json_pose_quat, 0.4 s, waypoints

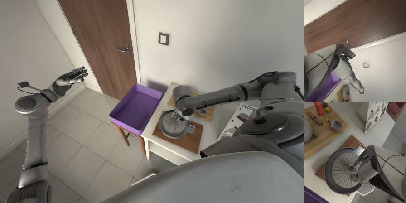R 407 -322 160, 30 32 -90, -62 -65 -44, 15, tips 15 29 134, 16 73 135, 7 47 80, -11 43 71. L 676 95 445, 0 -99 17, -96 5 29, 104, tips 9 10 133, 25 -112 135, 7 -113 135, -11 -113 131. Camera 124 -32 814, 56 -25 -79, -41 -91 0
{"right": {"position": [0.407, -0.322, 0.160], "rotation": [0.210, -0.904, 0.362, -0.085], "gripper": 0.015, "thumb": [0.015, 0.029, 0.134], "index": [0.016, 0.073, 0.135], "middle": [0.007, 0.047, 0.080], "ring": [-0.011, 0.043, 0.071]}, "left": {"position": [0.676, 0.095, 0.445], "rotation": [0.616, 0.516, -0.384, 0.455], "gripper": 0.104, "thumb": [0.009, 0.010, 0.133], "index": [0.025, -0.112, 0.135], "middle": [0.007, -0.113, 0.135], "ring": [-0.011, -0.113, 0.131]}}

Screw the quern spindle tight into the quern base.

{"right": {"gripper": 0.006, "thumb": [0.015, 0.033, 0.134], "index": [0.017, 0.065, 0.135], "middle": [0.007, 0.047, 0.079]}}
